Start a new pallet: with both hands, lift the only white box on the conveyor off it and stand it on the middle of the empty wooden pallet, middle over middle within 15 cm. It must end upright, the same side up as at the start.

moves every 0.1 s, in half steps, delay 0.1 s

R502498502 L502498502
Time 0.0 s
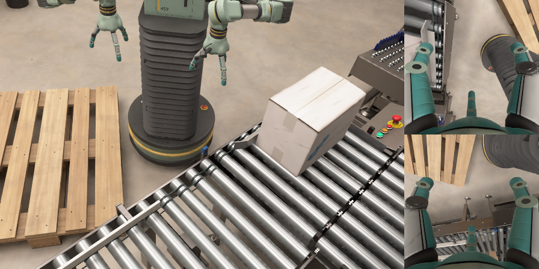C546 R427703563500600500600500493142t500418647i571541647m429541647e366665590 L527699530500600500400500507142t500582647i571459647m429459647e585652567

R502502502 L502500502
R502510502e502514498 L502510502e497514497
R500524502e500526498 L500524502e497528497
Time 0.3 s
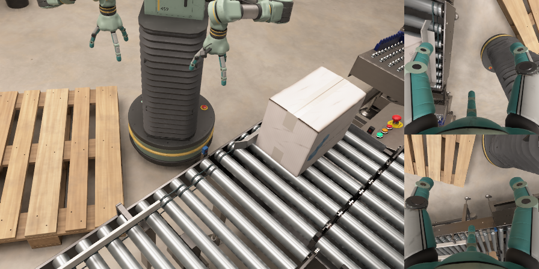C546 R427703563500600500600500493142t500418647i571541647m429541647e366666590 L527699530500600500400500507142t500582647i571459647m429459647e586652567

R500538502e500540498 L500540502e497542497
R500550502e500550500 L500550502e497550497
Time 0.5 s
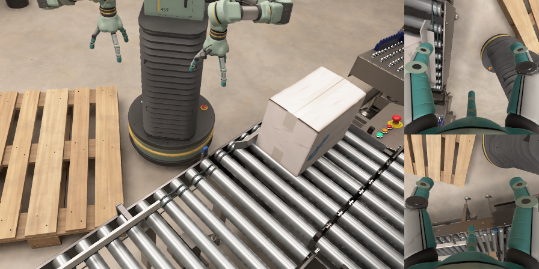C546 R427707563500600500600500493142t500418647i571541647m429541647e366669590 L527703530500600500400500507142t500582647i571459647m429459647e586655567

R502556502e500556498 L500554502e498556498
R502552502e500554498 L502552502e498554498
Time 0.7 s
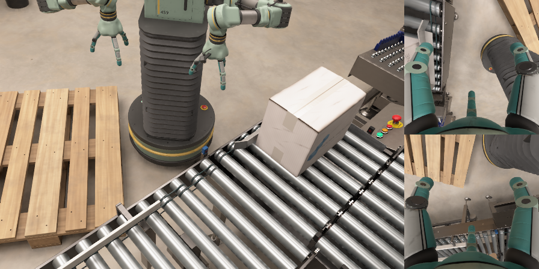C546 R427712563500600501600500493142t500418647i571541647m429541647e366674590 L527708530500600500400500507142t500582647i571459647m429459647e586660567

R502542502e502546498 L502542502e498548498
R500538502e502542498 L502540502e496544499
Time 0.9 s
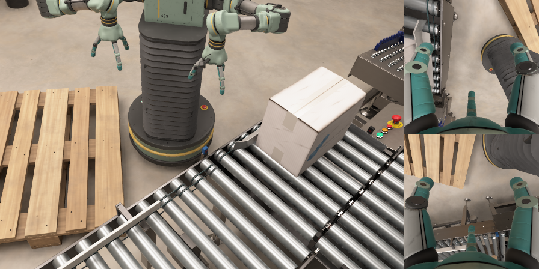C546 R427717563500600500600500493142t500418647i571541647m429541647e366679590 L527713530500600500400500507142t500582647i571459647m429459647e586665567

R500540502e502546498 L499542504e496546499
R500548502e500552498 L500548502e497552497
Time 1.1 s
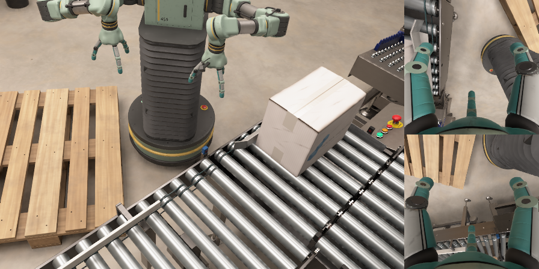C546 R427721563500600500600500493142t500418647i571541647m429541647e366683590 L527717530500600500400500507142t500582647i571459647m429459647e586669567

R502544502e502548498 L500544502e497548497
R502544502e502546498 L500544502e497548497
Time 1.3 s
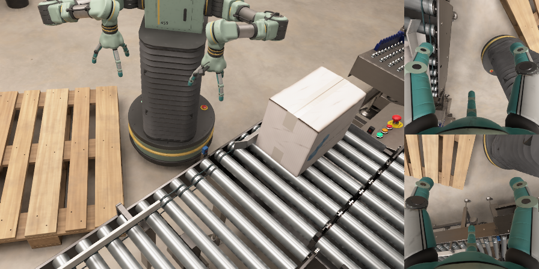C546 R427725563500600500600500493142t500418647i571541647m429541647e366687590 L527721530500600500400500507142t500582647i571459647m429459647e586673567

R502544502e502548498 L502544502e496548499
R500548502e502552498 L502548502e497554497
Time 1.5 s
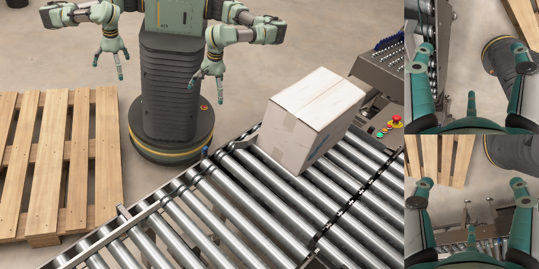C546 R427729563500600500600500493142t500418647i571541647m429541647e366692590 L527726530500600500400500507142t500582647i571459647m429459647e586678567

R500546502e502550498 L502546502e497550497
R500542502e502546498 L500542502e497548497
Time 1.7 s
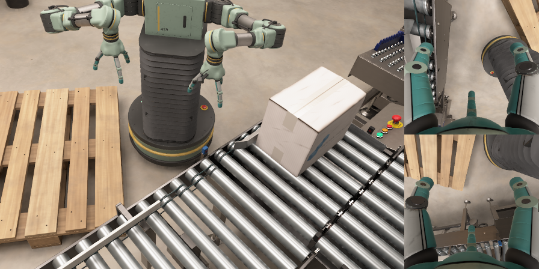C546 R427733563500600500600500493142t500418647i571541647m429541647e366696590 L527729530500600500400500507142t500582647i571459647m429459647e586682567

R502542502e502546498 L500542502e496546499
R502544502e502548498 L500544502e496548499
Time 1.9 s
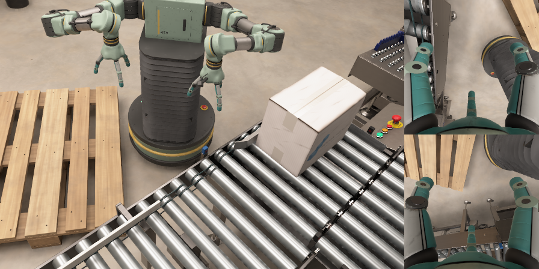C546 R427738563500600500600500493142t500418647i571541647m429541647e366700590 L527734530500600500400500507142t500582647i571459647m429459647e586686567

R502540502e502548498 L502540502e496548499
R500530502e502538498 L502528502e496538499
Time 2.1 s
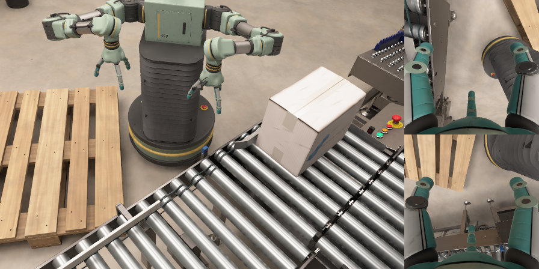C546 R427741563500600500600500493142t500418647i571541647m429541647e366705590 L527738530500600500400500507142t500582647i571459647m429459647e585691567

R500514502 L500514502
hold
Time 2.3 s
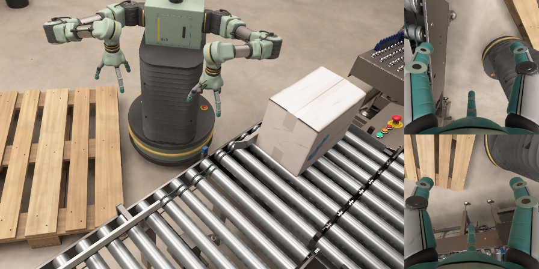C546 R427744563500600500600500493142t500418647i571541647m429541647e366707590 L527740530500600500400500507142t500582647i571459647m429459647e585693567

hold
hold
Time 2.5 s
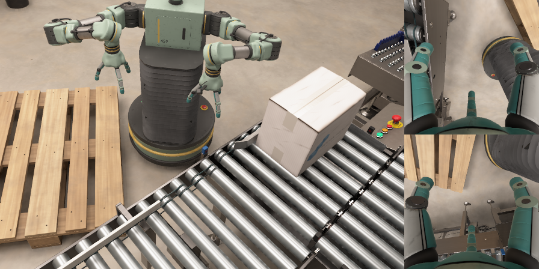C546 R426744563500600500600500493142t500418647i571541647m429541647e366707590 L526740530500600500400500507142t500582647i571459647m429459647e585693567

hold
hold
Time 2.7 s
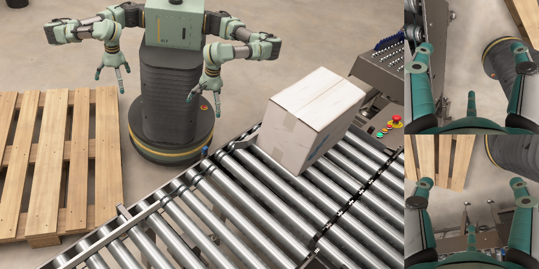C546 R426744563500600500600500493142t500418647i571541647m429541647e366707590 L526740530500600500400500507142t500582647i571459647m429459647e585693567

R518496494496498499500t500502500i498499500m502499500 L516496510497494503500t500497500i498501500m502501500
R538494486493496496500t500505500i496498500m504498500 L536492521497488505500t500489500i490506500m510506500
R565488474487492495500i496498500m504498500 L564486533493480511500t500488500i490506500m510506500
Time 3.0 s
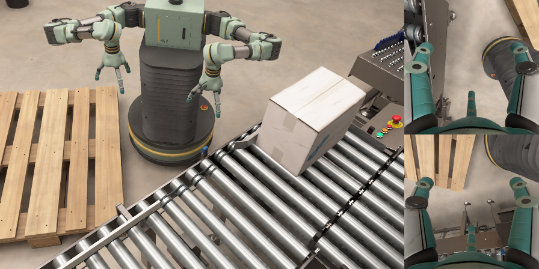C546 R429744562501600498600499494142t500421647i568540647m432539647e367707588 L529740531499600499400499503139t500577647i567461647m433461647e589694569

R586484464481488494500t500504500i496498500m504498500 L582482543493472513500t500494501i498501501m502501501
R600480457477486491500t500502501i497498501m503498501 L597476551490466516500t500492502i489506503m511506503
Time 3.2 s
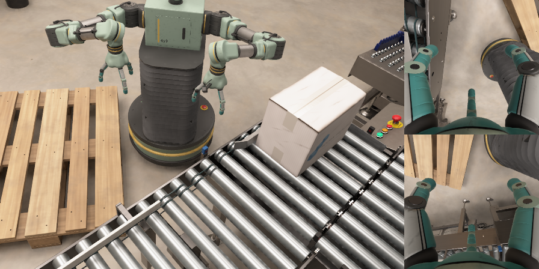C546 R434743560502600495600497497138t500423647i566538647m434538647e372707584 L534739534496600497400496498126t500571647i562465647m438465647e597695574

R605480452476486490500t500510502i487492503m513492503 L605472554490462518500t500501499i497502499m503502499
R606482450476486490500t500501501i497498501m503498501 L608468555490462518500t500501498i500500498m500500498
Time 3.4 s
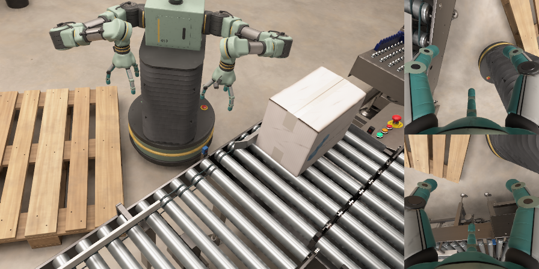C546 R446741554506599487600494502128t500427648i562536648m438536648e379707579 L545736539490599492402489484116t500567648i557467649m443467649e606697582

R604482450476484490500t500508502i489493502m511493502 L608464557490462518500t500502499i502499499m498499499
R600482449476484488500t500496498i506504497m494504497 L608460557490462518500t500488501i487507501m513507501
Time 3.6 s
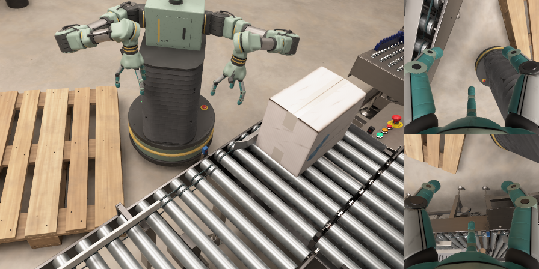C546 R456740549510597479599492508120t500429649i558533649m442533649e386707574 L555733544485598487405482473122t500570646i559466647m441466647e615699593

R595482450476484488500 L607456555490462518500t500499500i499500500m500500499
R592484449476486490500 L605454552490462516500i503498499m497498499
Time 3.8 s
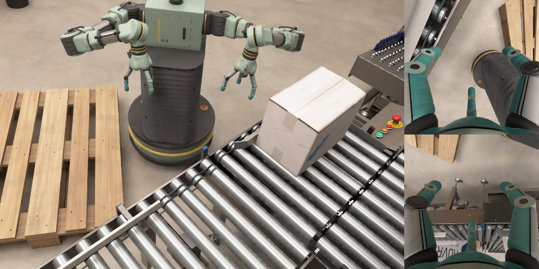C546 R465738544514595473598489514126t500427647i561535647m439535647e392707570 L565730549481596482411475463107t500563647i552470648m448470648e622702604

R590486449476486490500i504502499m496502499 L605452551490462516500
R588486448476486490500 L605450551490462518500
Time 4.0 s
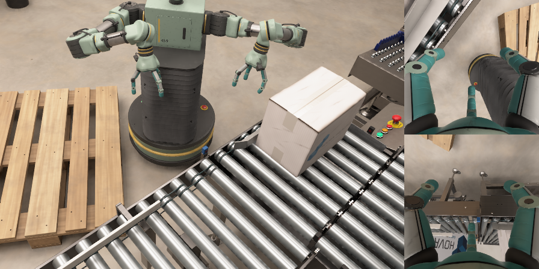C546 R473737539518593467598488519132t500426647i564537646m436537646e398707568 L574726553479595476417469453119t500568647i558466647m442466647e627703614

R586486448476486488500 L606448549490460518500
R582486445476486488500 L604446546490462518500
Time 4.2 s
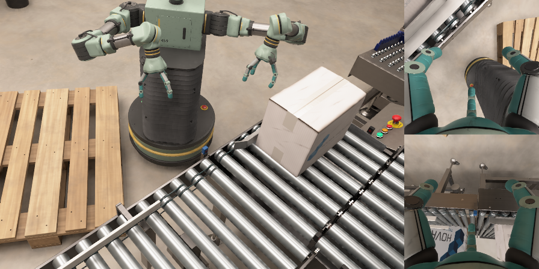C546 R479736535521590463597487523134t500425646i565537646m435537646e403708565 L582722556476593472423464447120t500569647i559466647m441466647e630706623

R580488444476486488500 L605446544490462516500
R579488442476486490500 L607446545490462516500
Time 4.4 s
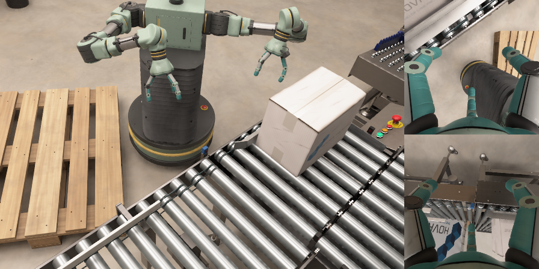C546 R489735528527586456594485529134t500425646i565537646m435537646e408709564 L594716561475590464435457438121t500569647i559466647m441466647e632708631

R578488444476486490500e552510487 L607446543490460516500e506510536
R577490442476484490500e548510488 L608446539488460518500e505518542
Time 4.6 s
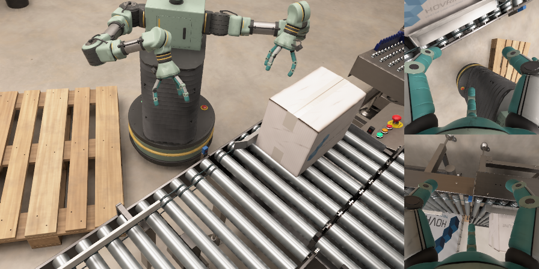C546 R497734523531582451593485535134t500425646i565537646m435537646e413710562 L604711565475587458446452432121t500569647i559466647m441466647e632710636

R573490439476484490500 L609448535488462518500
R572490436474484488500e547518492 L612450531488462518500e503506521
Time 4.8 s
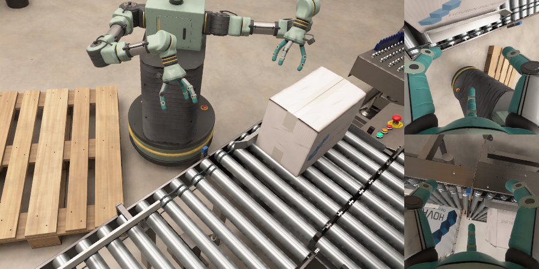C546 R504733517536577447590485540134t500425646i565537646m435537646e418711562 L614707567475584452457446428121t500569647i559466647m441466647e633712640

R572492434474484488500e546518496 L615454528490462516500e499502512
R573494430472484488500 L616464522490462516500
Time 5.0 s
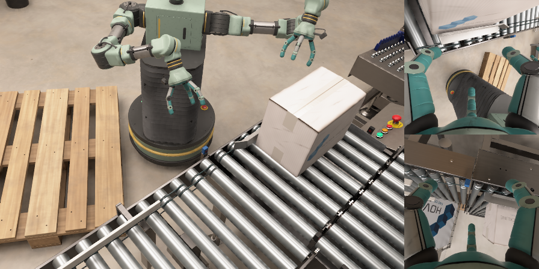C546 R511732511541571443588486546134t500425646i565537646m435537646e422713561 L625703570476581446469441425121t500569647i559466647m441466647e633712641

R572492426472484488500 L620474513490462516500
R573494422470482487500 L621494501491464514500
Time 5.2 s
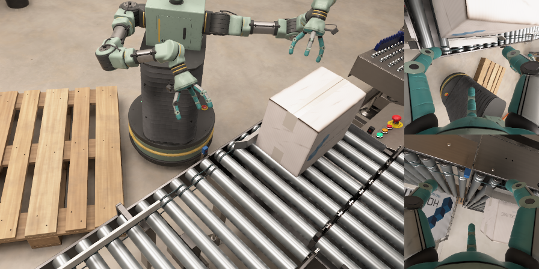C546 R516732506545567441585486550134t500425646i565537646m435537646e427715560 L633700571478578442479438424121t500569647i559466647m441466647e633712642

R570496419470482487500 L620512488491466514500
R567498421472484488500 L612534476491470510500
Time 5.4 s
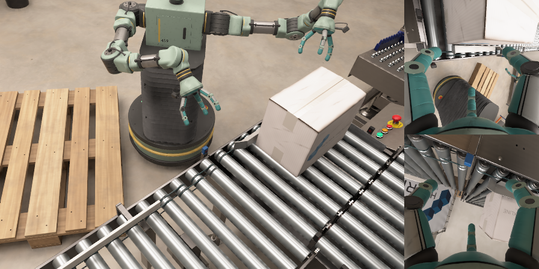C546 R523731498551559438582488556134t500425646i565537646m435537646e432719560 L644700571480576438490435424121t500569647i559466647m441466647e633712642

R562496424472484488500 L604552466494476509500
R559498429474486490500 L590568457494480507500
